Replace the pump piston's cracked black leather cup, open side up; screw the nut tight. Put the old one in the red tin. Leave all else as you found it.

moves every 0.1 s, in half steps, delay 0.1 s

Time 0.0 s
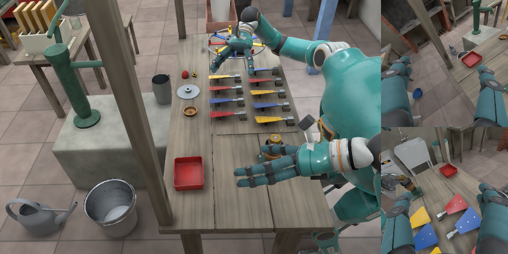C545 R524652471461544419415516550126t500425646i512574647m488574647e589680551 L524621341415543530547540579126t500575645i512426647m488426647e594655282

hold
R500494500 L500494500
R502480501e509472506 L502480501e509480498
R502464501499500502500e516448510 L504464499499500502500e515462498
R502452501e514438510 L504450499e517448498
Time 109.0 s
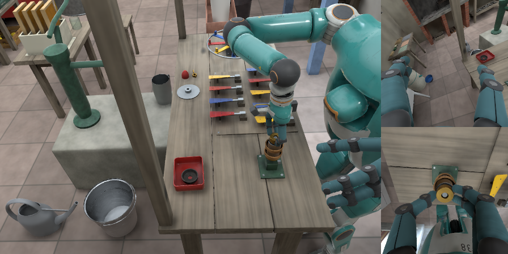C545 R551667399500600500491500600027t500477646i512521647m488521647e529617471 L547594315410542508526539588126t500575645i512426647m488426647e643620278

Ri500499500
Rt500506498i500498499m500496499
Rt500511497i500495498m500493498
R500500500500508500500
R500500500500546500500
R500500502502586500500t500508498m500493498
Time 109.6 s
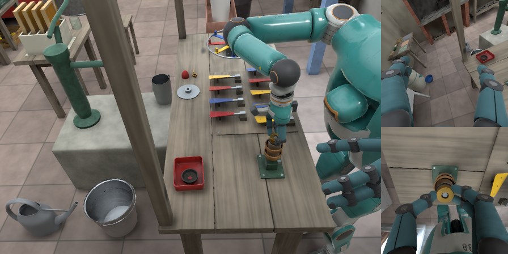C545 R551667399500600500505500600025t500479645i512521646m488521647e528617471 L547594315410542508526539588126t500575645i512426647m488426647e643620278

R500500502502604500500i500494499e500488502
R500500500502608500500
R500500500502608500500
R500500500502608500500i500495498
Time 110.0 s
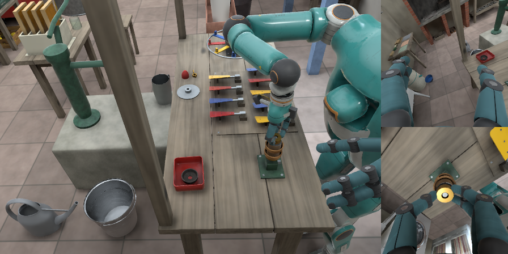C545 R550667399500600500575500566025t500479645i512520647m488520647e528615471 L547594316410542508526539588126t500575645i512426647m488426647e643620278

R502500500502608500500
R502500500502608498500
R502500500502608498500
R502500500502608500500t500510497i500494498e500488502
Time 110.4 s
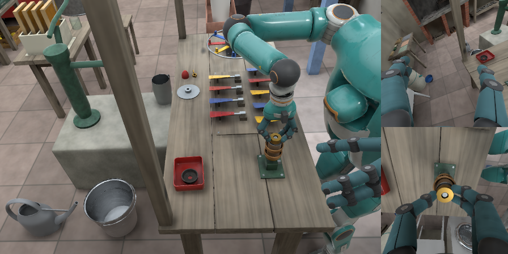C545 R550667400500600500600500492025t500478645i512520646m488520647e528614471 L547594316410542508526539588126t500575645i512426647m488426647e643620278

R502500498502610500500t500511496i500493498m500492497
R500500498502610500500t500512496i500492498m500491497
R500500498500610500500t500511497i500493498m500492498
R500500498500608500500t500512496m500492497
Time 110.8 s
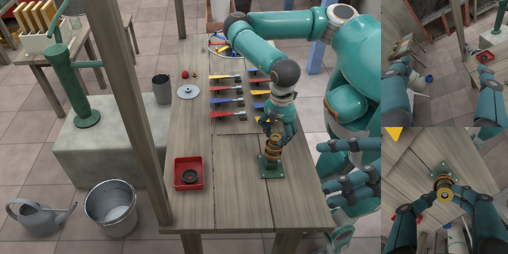C545 R550667400500600500562500422024t500479645i512520646m488520646e529612471 L547594316410542508526539588126t500575645i512426647m488426647e643620278

R500500498502608500500
R500500498502608498500e502486500
R500500498500610500500t500510497i500494498m500493498
R500500498500608500500t500511496i500493498
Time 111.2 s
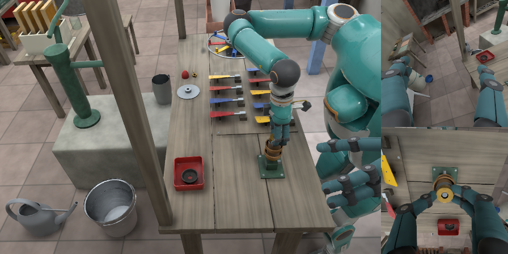C545 R551667400500600500486500401024t500478645i512520646m488520646e529610472 L547593316410542508526540588126t500575645i512426647m488426647e643620278

R500500498502608500500t500512496m500492498
R498500498502610500500
R498500498502608500500
R498500498502608500500
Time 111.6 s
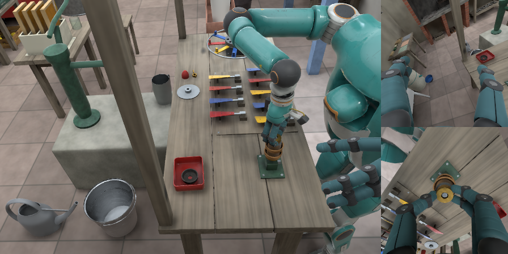C545 R551667400500600500419500441024t500479645i512520646m488520646e529609471 L547594316410542508526539588126t500575645i512426647m488426647e643620278

R498500498502610500500e502486500
R498500500500610500500
R498500500500610500500
R498500500502608500500
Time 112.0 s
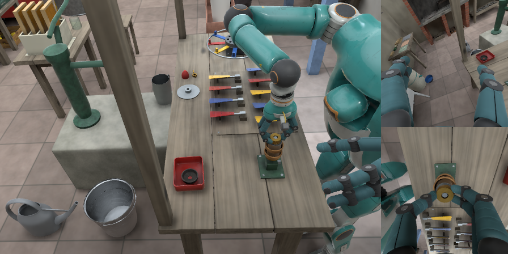C545 R551667400500600500402500519024t500479645i512520646m488520646e529606472 L547594316410542508526539588126t500575645i512426647m488426647e643620278

R498500500502608500500t500508497i500495498m500495498
R500500500502602500500t500509497m500494498e502484498
R500500500502564500500t500510497i500494498m500493498
R500500500500524500500t500509497i500495498m500494498
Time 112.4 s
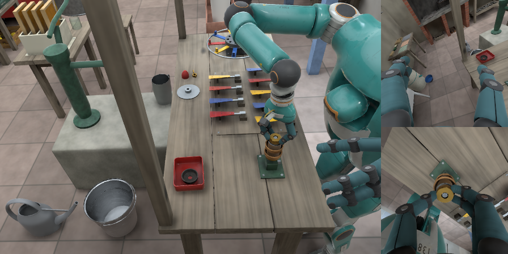C545 R551667399500600500435500576024t500478645i512520646m488520646e530604471 L547594315410542508526539588126t500575645i512426647m488426647e643620278

Ri500495499
hold
Rt500506498i500496499m500496499
R500500500500496500500t500502500i500499500m500498500
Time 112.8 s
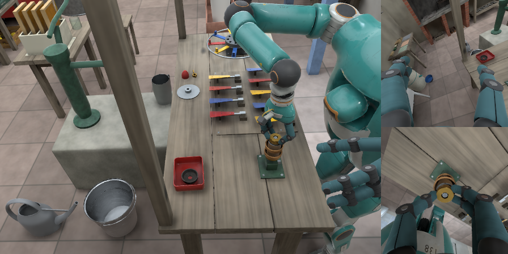C545 R551667399500600500436500577025t500478645i512520646m488520646e530604472 L547594315410542508526539588126t500575645i512426647m488426647e643620278

R500500500500492500500t500499500i500501500m500501500
R500500500500492500500t500498500i500502500m500502500
R500500500500486498500t500497500i500503500m500504500
R500500500500450500500t500497500i500503500
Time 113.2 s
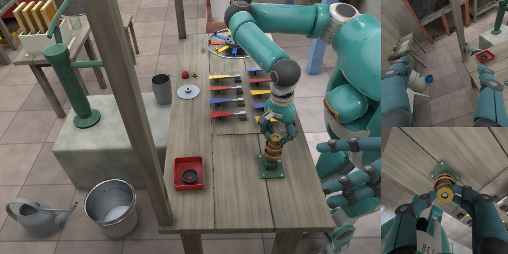C545 R551667399500600500431500572029t500476646i512522646m488523647e530604472 L547594315410542508526539588126t500575645i512426647m488426647e643620278

R500500500498414500500
R500500500498396500500
R498500500498392500500i500501500m500501500e498508500
R500500500498394500500
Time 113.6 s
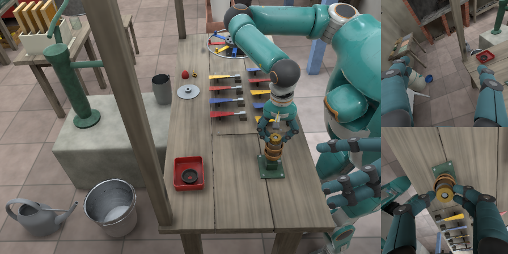C545 R551667399500600500400500509034t500474646i512524646m488525647e529607472 L547594316410542508526539588126t500575645i512426647m488426647e643620278

R500500500498394502500i500501500
R500500500498392502500
R500500500498392500500e500506500
R500500500498392500500
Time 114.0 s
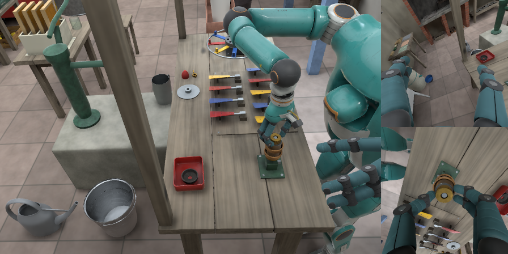C545 R551667399500600500424500435034t500474646i512525646m488525647e529609472 L547593315410542508526539588126t500575645i512426647m488426647e643620278

R500500500498392500500
R500502500500394500500
R498500500498394500500
R500500500498392500500e500504500
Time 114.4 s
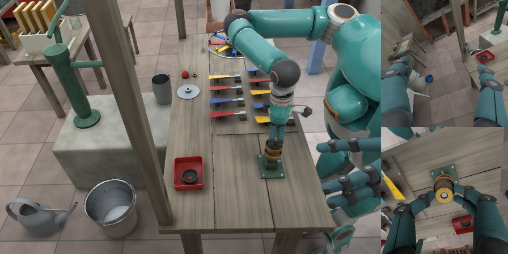C545 R551667399500600500494500400034t500474646i512525646m488525647e529611472 L547594315410542508526539588126t500575645i512426647m488426647e643620278

R500500502498392502500
R500500500498392502500
R500500500498392500500
R500500500498392500500
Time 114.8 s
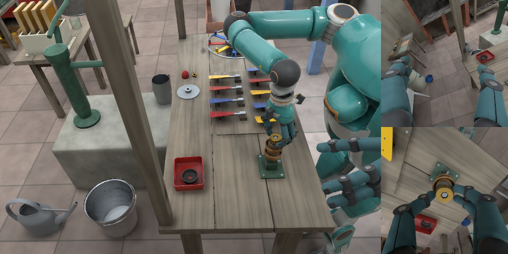C545 R550667400500600500568500426034t500474646i512525646m488525647e529613472 L547594315410542508526539588126t500575645i512426647m488426647e643620278

R500500500498392500500e500502498
R500500500500394500500
R500500500498392500500
R500502500498392500500
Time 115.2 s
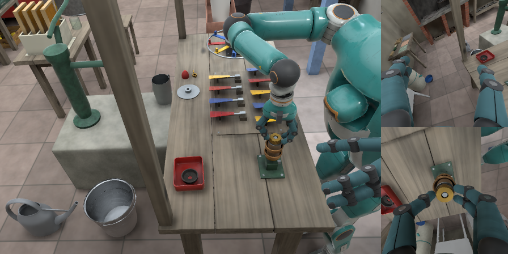C545 R551667399500600500600500498034t500474646i512525646m488525647e529614471 L547594315410542508526539588126t500575645i512426647m488426647e643620278

R500500500498394502500
R500500500498394500500e500500498
R500500500498392500500
R500500500498392500500
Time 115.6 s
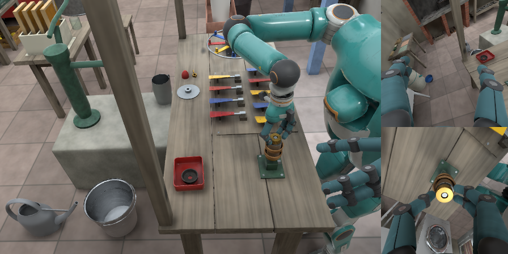C545 R550667399500600500571500570034t500474646i512525646m488525647e528615471 L547594315410542508526539588126t500575645i512426647m488426647e643620278

R500500500498392500500
R500500500498392500500
R500500500498400502500e500500500
R500500500498438502500
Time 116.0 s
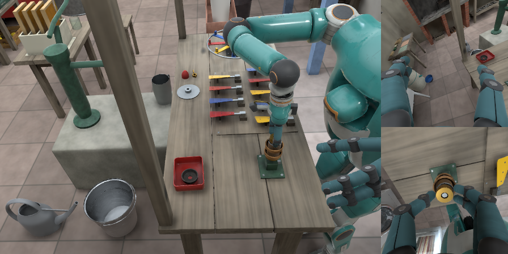C545 R551667400500600500501500600034t500474646i512525646m488525647e528617471 L547594315410542508526539588126t500575645i512426647m488426647e643620278

R500500500500478500500
R500500500
R500500500500500500500
Rt500505500i500496500m500495500
Rt500506500i500495500
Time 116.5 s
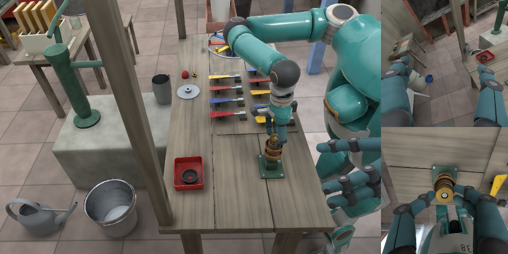C545 R551667400500600500490500600034t500474646i512525646m488525647e528617471 L547594315410542508526539588126t500575645i512426647m488426647e643620278

Rm500495500
Rt500500499i500495500m500495500
Rt500500499i500495500m500499499
Ri500498500
Rt500507498i500498499m500496498
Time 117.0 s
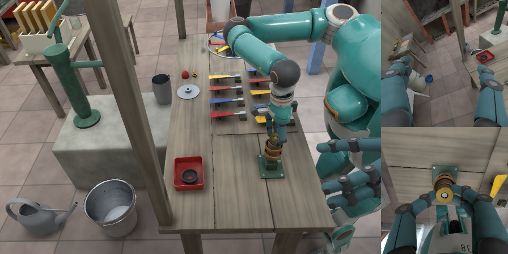C545 R551667400500600500491500600027t500476646i512519647m488521646e528617471 L547594316410542508526539588126t500575645i512426647m488426647e643620278

Rt500512497i500496498m500493498
R500500500500508500500i500495498
R500500500500544500500
R500500500502584500500t500509497m500492498
R500500500502604500500
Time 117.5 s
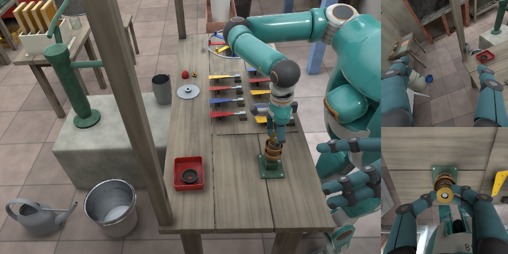C545 R551667399500600500513500599025t500478645i512519646m488521646e528616471 L547594315410542508526539588126t500575645i512426647m488426647e643620278

R500500500502608500500
R500500500502610500500
R500500500502610500500e500488502
R500500500502610500500
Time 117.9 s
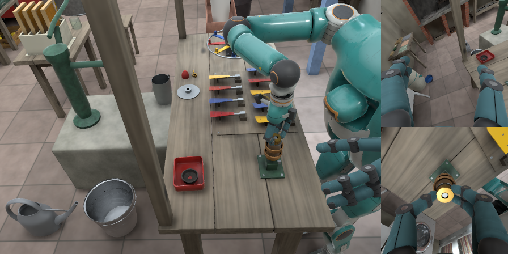C545 R550667399500600500581500559025t500478645i512520646m488521646e528615471 L547594316410542508526539588126t500575645i512426647m488426647e643620278

R502500500502608500500
R502498500500608498500
R500500500500608498500
R500500498502608500500i500494498
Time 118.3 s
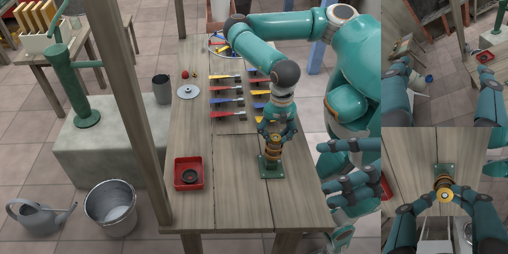C545 R550667400500600500598500482025t500478645i512520646m488521646e528614472 L547594315410542508526539588126t500575645i512426647m488426647e643620278

R502498498502608500500
R500500498502610500500e500486500
R500500498502610500500t500511497i500493498m500492498
R500498498502608500500t500512496m500491497
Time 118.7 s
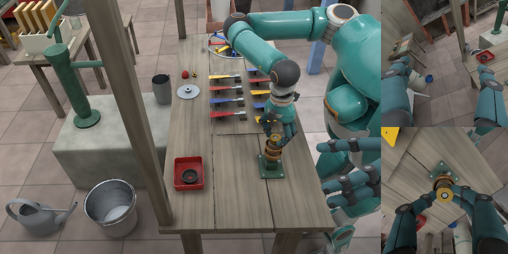C545 R550667400500600500554500416025t500478645i512519646m488520646e529612471 L547594316410542508526539588126t500575645i512426647m488426647e643620278

R500500498502608500500t500513496i500492498
R500500498500610500500
R500500500500610500500m500491498
R500500500502608498500e502488502
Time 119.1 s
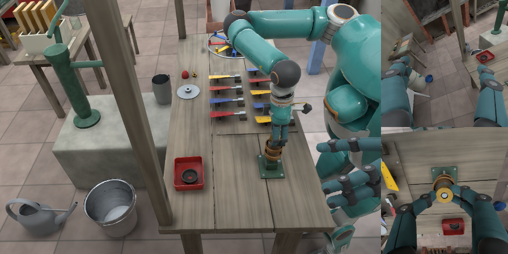C545 R551667400499600500476500403024t500478645i512518646m488520646e529611472 L547593316410542508526540588126t500575645i512426647m488426647e643620278

R500500498502608498500
R500500498502608500500
R500500500502610500500
R500500500502610500500
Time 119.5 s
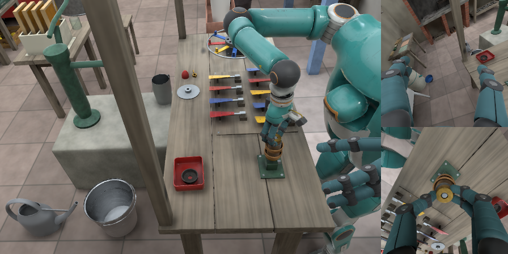C545 R551667400500600500413500450024t500478646i512518646m488520647e529608472 L547594316410542508526539588126t500575645i512426647m488426647e643620278

R500500500502610500500
R500500500502608500500e502486500
R500500500502608500500
R500500500502608500500
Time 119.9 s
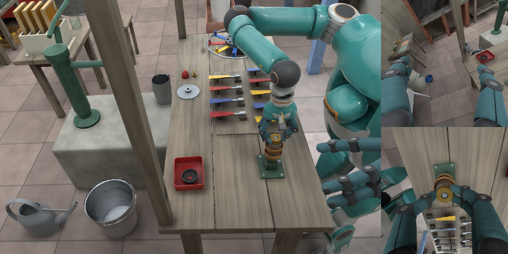C545 R551667400500600500404500529024t500478646i512519646m488520647e529606471 L547593316410542508526540588126t500575645i512426647m488426647e643620278

R500500500500602500500
R500500500500564500500
R500500500500524498500
Rt500511497i500494498m500492498
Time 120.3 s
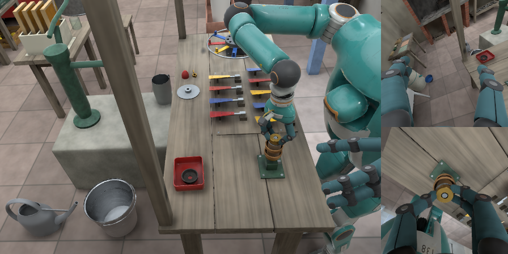C545 R551667400500600500436500577024t500478646i512519647m488520647e529605472 L547594316410542508526539588126t500575645i512426647m488426647e643620278

R500500500500500500500t500509497i500495498m500493498
Rt500507498i500496499m500495499
R500500500500496500500t500502499i500498499m500498499
R500500500500492500500t500499500i500501500m500501500
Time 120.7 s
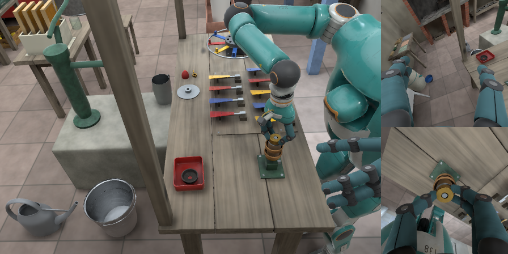C545 R551667400500600500436500577025t500478646i512519647m488521647e529605472 L547594315410542508526539588126t500575645i512426647m488426647e643620278

R500500500500492500500t500498500i500502500m500502500
R500500500500486500500t500497500i500503500m500503500
R500500500498450500500t500496500i500504500m500504500
R500500500498414500500e498504502
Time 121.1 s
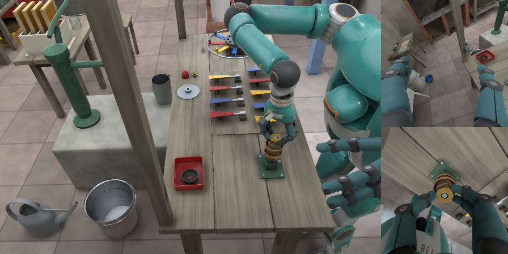C545 R551667399500600500428500569030t500475646i512522647m488523647e529606472 L547594315410542508526539588126t500575645i512426647m488426647e643620278

R500500500498396500500t500499500i500503500
R500500500498392500500
R500498500498392500500
R500500500498392500500e500506500
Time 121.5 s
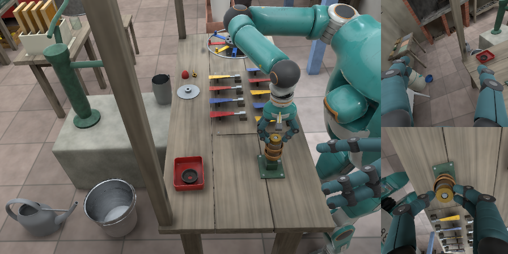C545 R551667400500600500400500499035t500473646i512525647m488526647e529608472 L547594315410542508526539588126t500575645i512426647m488426647e643620278

R500500500498392500500
R500500500498394500500
R500502500498392500500
R498500500498392500500
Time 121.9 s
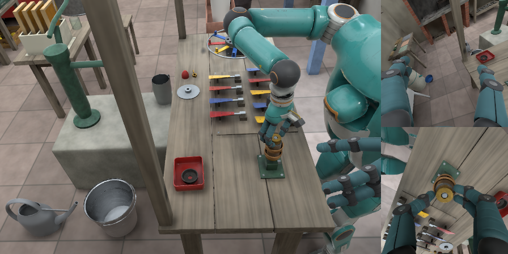C545 R551667400500600500431500427035t500473646i512525647m488526647e529610472 L547594315410542508526539588126t500575645i512426647m488426647e643620278

R500500500498394500500e500502500
R500500500498394500500
R500500500498392502500
R500500500498392500500
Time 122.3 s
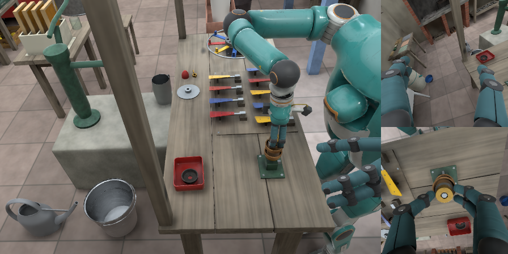C545 R550667400500600500504500400035t500473646i512525647m488526647e529611472 L547593315410542508526539588126t500575645i512426647m488426647e643620278

R500500500498392500500
R500500500498392500500e500504500
R500500500498392500500
R500500500498394500500
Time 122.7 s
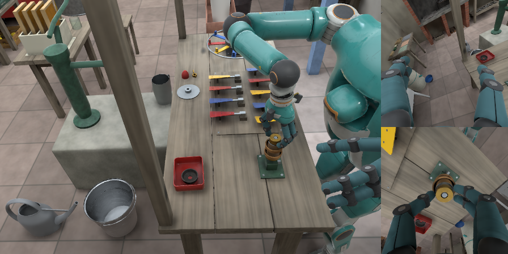C545 R551667400500600500575500434035t500473646i512525647m488526647e529613472 L547593315410542508526539588126t500575645i512426647m488426647e643620278

R500502500498392500500
R500500500498392502500e500502498
R500498500498392502500
R500498500498394500500
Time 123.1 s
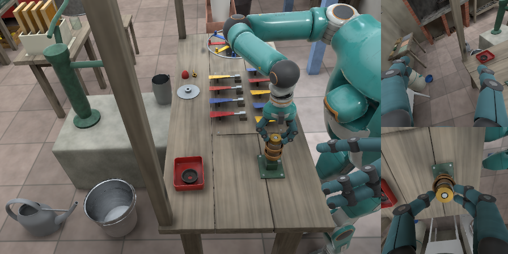C545 R550667400500600500600500509035t500473646i512525647m488526647e529614471 L547594315410542508526539588126t500575645i512426647m488426647e643620278

R500500500498394500500
R500502500498400500500
R500502500500436500500
hold
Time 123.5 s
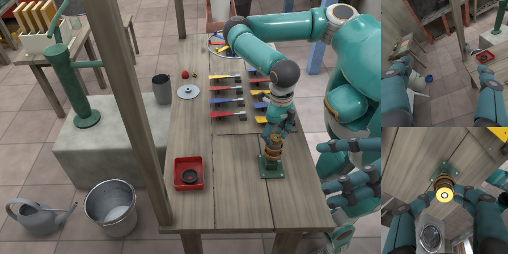C545 R551668400500600500567500574035t500473646i512525647m488526647e528616471 L547594315410542508526539588126t500575645i512426647m488426647e643620278

hold
hold
Rt500506500i500495500m500494500
hold
Rt500506500i500495500
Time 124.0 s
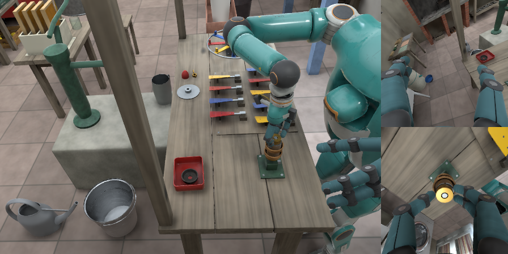C545 R551667400500600500565500576031t500475646i512523647m488523647e528616471 L547594315410542508526539588126t500575645i512426647m488426647e643620278

Rt500500499i500495500m500494500
Ri500495500m500499500
Rt500509497i500496498m500495498
Rt500521493i500489496m500487495
Rt500531487i500481492m500479492
R500498500500522500500t500531485i500479491m500477490e500492502
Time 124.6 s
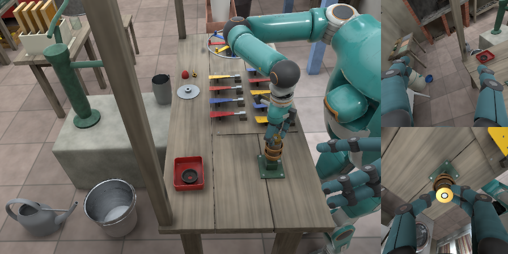C545 R550668399500600500565500576024t500478645i512519646m488519647e528616471 L547594315410542508526539588126t500575645i512426647m488426647e643620278

R502498500500562500500i500478491
R502498500502592500500i500479491
R502498500502602500500
R502498500502602500500
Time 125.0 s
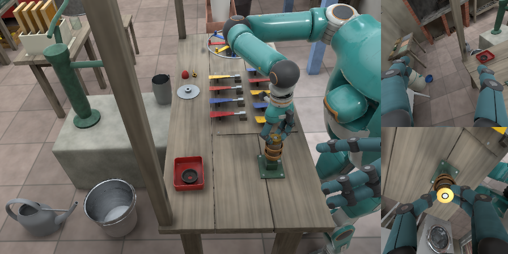C545 R550668400500600500593500536023t500479645i512518646m488520647e528615471 L547594316410542508526539588126t500575645i512426647m488426647e643620278

R502498498500602500500
R502498498500604500500e500488500
R502498498502604500500
R502498498502602500500
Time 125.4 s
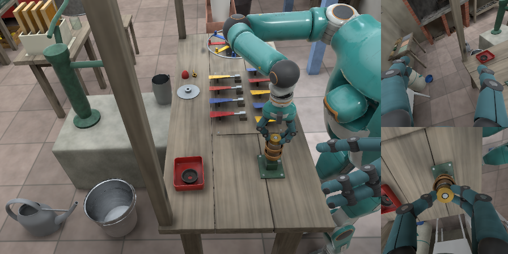C545 R550668400500600500592500461023t500479645i512518646m488520647e528613472 L547594316410542508526539588126t500575645i512426647m488426647e643620278

R500498498502602500500
R500498498502602500500
R500498496502604500500
R500498496500604500500
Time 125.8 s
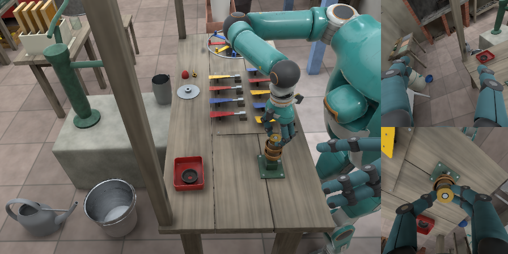C545 R551668400500600500540501408023t500479645i512518646m488519646e528612471 L547593316410542508526540588126t500575645i512426647m488426647e643620278

R500498498500602500500e502486502
R498498498502588500500
R498498498502564500500
R498498498500548500500
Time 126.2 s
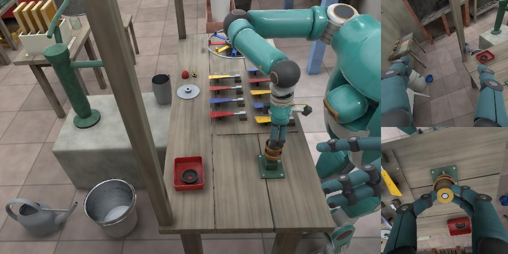C545 R551668400500600500472500404023t500479645i512518646m488519646e529611472 L547593316410542508526540588126t500575645i512426647m488426647e643620278

R498498498500540500500
R498498498500538500500
R498498498502538500500
R498498498502540500500
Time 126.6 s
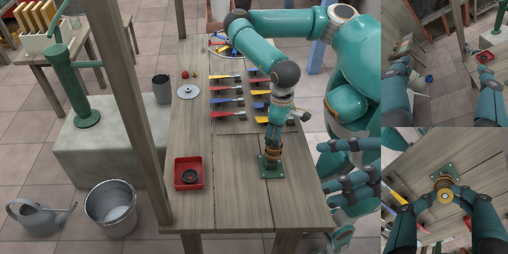C545 R551668400500600500445500417023t500479645i512518646m488519646e529610472 L547594316410542508526539588126t500575645i512426647m488426647e643620278

R498498498500540500500
R498498498500540500500
R498498500500540500500
R498498500500540498500
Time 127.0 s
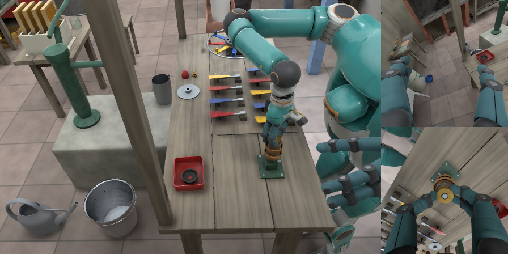C545 R551668400500600500423500436022t500479645i512517646m488520646e529610472 L547594316410542508526539588126t500575645i512426647m488426647e643620278

R498498500502540498500
R498498500502534500500
R498498502500524500500
R498498502500518500500t500529486i500482492m500475489
